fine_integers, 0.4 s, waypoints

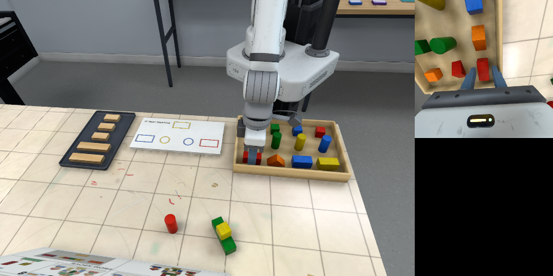R 455 267 35, 0 -1 -100, 81 58 0, 37. Base. Camera 847 526 566, -47 -53 -71, -72 70 -4
45474,26688,3526,14398,27906,-100,3718,0,0,0

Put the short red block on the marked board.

45437,26663,2883,14398,27903,-92,3718,-11,1,-2
